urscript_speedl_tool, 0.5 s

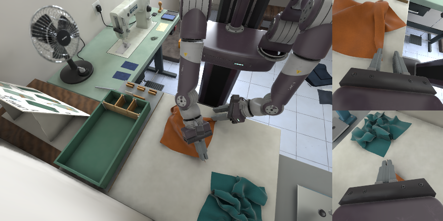R 113 600 187, 27 68 -68, -93 0 -37, 2. L 196 628 382, -70 67 25, 33 0 94, 32. Base. Camera 657, -3 84 54, 100 4 0

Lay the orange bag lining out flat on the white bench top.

speedl(in_tool([0.000, 0.000, 0.000, 0.00, 0.00, 0.00]), a=5) # right
rq_move(245) # right
speedl(in_tool([0.021, 0.049, -0.049, 0.19, -0.08, -0.20]), a=5) # left
rq_move(168) # left
set_base([0.000, 0.000, 0.000])
